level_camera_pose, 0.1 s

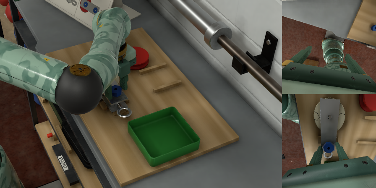R -54 836 944, 3 100 2, 74 -4 67, 42. L -379 707 1253, 0 100 0, 50 0 -86, 110. Camera 909, 1 67 74, 100 -2 0
R487709486503600502574496567042 L405677563500600500550500414110

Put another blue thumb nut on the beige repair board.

R487709486503600502579496561002
